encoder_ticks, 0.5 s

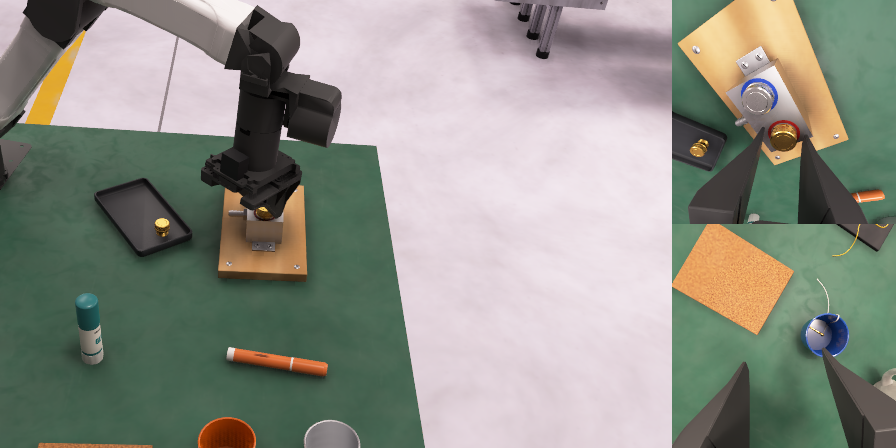R joints -22 -15 128 52 72 108, 347 -316 107, 34 19 -92, 77 -62 16, 75. L joints 9 36 68 79 86 -111, 490 260 71, -6 -6 -100, 87 -50 -2, 39. Camera 613 -622 776, -2 77 -63, 99 12 11
1800,1878,3504,2639,2869,3275,75,2152,2457,2820,2946,3025,789,39

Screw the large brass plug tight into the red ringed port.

1800,1878,3504,2639,2869,3275,75,2145,2523,2704,2937,3026,1427,39
